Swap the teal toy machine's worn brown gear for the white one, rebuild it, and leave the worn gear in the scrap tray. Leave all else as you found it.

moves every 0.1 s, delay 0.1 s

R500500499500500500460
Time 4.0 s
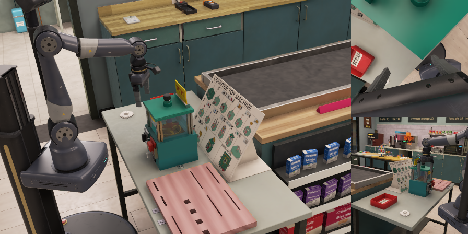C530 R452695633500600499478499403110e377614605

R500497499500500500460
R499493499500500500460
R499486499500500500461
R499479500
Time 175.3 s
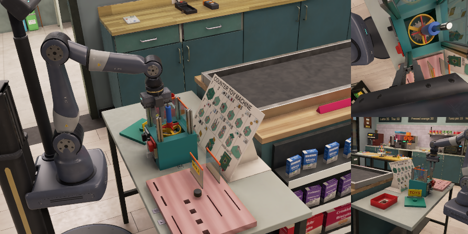C530 R470700592500600499593501536019e390614584

hold
hold
R499499499
hold
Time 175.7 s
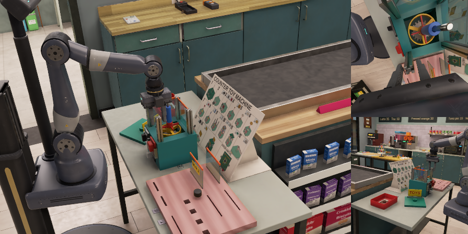C530 R470700592499600499593501536036e391614584

R500496499
R500491500
R500484500
R500477499
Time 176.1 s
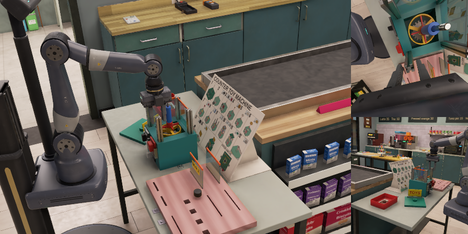C530 R470697592499600499593501536036e389614584

R503477496500500500486
R509484491
R518496484
R527506477
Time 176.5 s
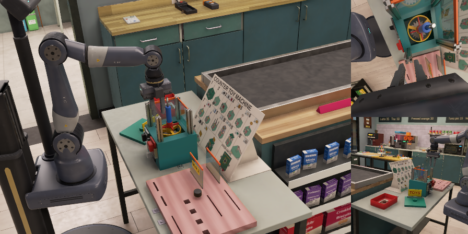C530 R472689589500600499593501536022e392615584

R532514472
R535519470
R534523470
R533527471500500500500
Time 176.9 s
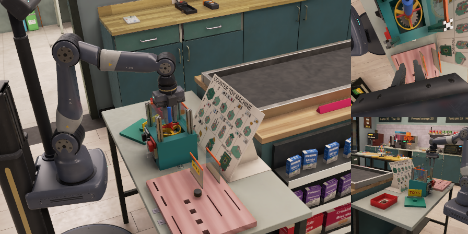C530 R486696577499600499593501536022e407618581

R531529473
R529533474
R525538478500500499500
R519542483
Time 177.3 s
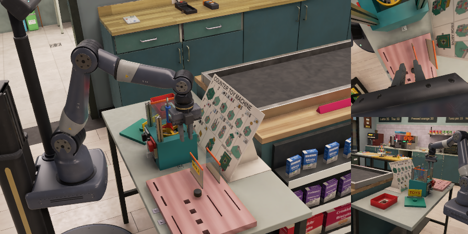C530 R499710565499600499593502536022e423624577

R512540490
R504536496
R500529499
R499519500
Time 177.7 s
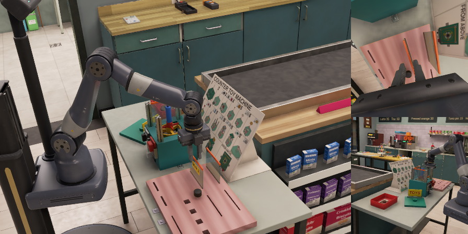C530 R503727561499600500593501536022e431629574

R499510500
R499503500
hold
hold
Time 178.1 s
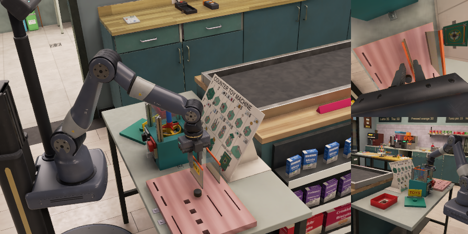C530 R503731561499600499593501536022e432629574

hold
hold
R499499500
hold
R499499500
hold
hold
R499499500500500500478
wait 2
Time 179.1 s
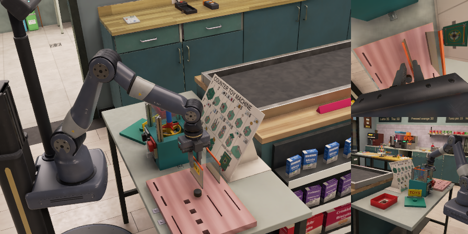C530 R503731561499600499593501536010e432629574

hold
hold
hold
R499496500
R499490500
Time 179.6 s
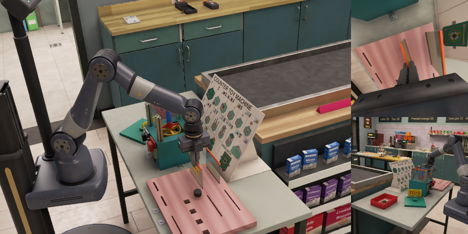C530 R503730561499600499593501536003e431629574

R500479500
R500466500
R499456500
R498451500
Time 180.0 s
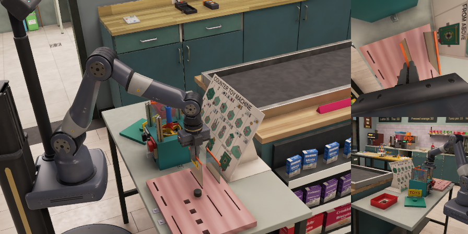C530 R503719561499600499593501536003e427626575

R496449503
R493448507
R488449512
R484450516
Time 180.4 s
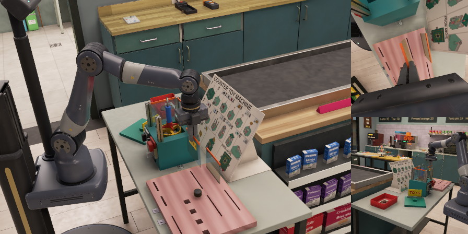C530 R501697564499600499593501536003e419622577

R480454520
R477459524
R473462528
R470466531
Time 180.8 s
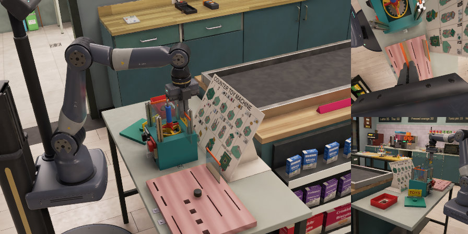C530 R493678573499600499593501536003e407618581

R469471533
R467475535
R465479536
R465485537
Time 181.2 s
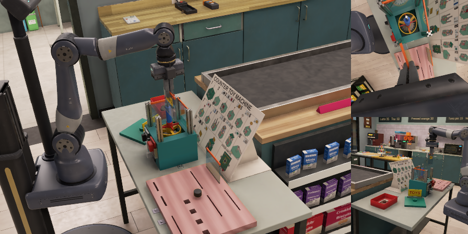C530 R480666589500600499593501536003e395615584

R466491537
R468499533
R475506525
R485510515
